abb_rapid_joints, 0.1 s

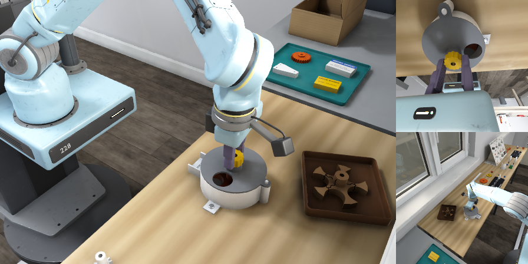R joints -26 45 -45 85 12 76 127, 633 -4 76, 0 0 -100, 11 -99 0, 30. Torso joints 361. Camera 857 -409 518, -45 62 -64, 81 59 0
MoveAbsJ [-25.5,45.0,-44.5,84.7,12.3,75.6,126.9], vmax, fine, tool0;
g_MoveTo 29.9;
Set_torso [361.4];

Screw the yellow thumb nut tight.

MoveAbsJ [-28.8,46.5,-50.4,86.1,16.1,77.3,142.3], vmax, fine, tool0;
g_MoveTo 21.1;
